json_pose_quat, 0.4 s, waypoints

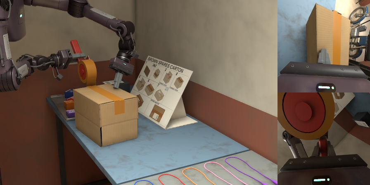R 374 164 1133, 89 45 1, -33 68 -66, 22. L 529 -13 1028, -30 -48 -82, -82 -31 48, 0. Base. Camera 435 -1675 1511, 11 95 -30, 99 -12 -1
{"right": {"position": [0.374, 0.164, 1.133], "rotation": [0.704, -0.392, 0.586, -0.089], "gripper": 0.022}, "left": {"position": [0.529, -0.013, 1.028], "rotation": [0.298, 0.809, -0.508, 0.000], "gripper": 0.000}, "base": [0.000, 0.000, 0.000]}

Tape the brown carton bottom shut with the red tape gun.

{"right": {"position": [0.393, 0.130, 1.153], "rotation": [0.710, -0.334, 0.620, -0.022], "gripper": 0.000}, "left": {"position": [0.528, -0.010, 1.020], "rotation": [0.291, 0.811, -0.507, -0.004]}}
